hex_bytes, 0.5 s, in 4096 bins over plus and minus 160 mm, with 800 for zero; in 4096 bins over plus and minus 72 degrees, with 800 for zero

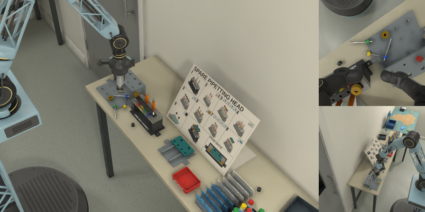R -170 1360 1431, 0 100 1, 1 -1 100, 32, tips 0 -29 158, 30 125 157, 0 26 160, -30 123 159. Base. Camera 1509, 0 72 69, 100 0 0

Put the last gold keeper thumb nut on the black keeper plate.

94E8EF8497FA81A41DCAB800800800800800800800800800800800800800800800
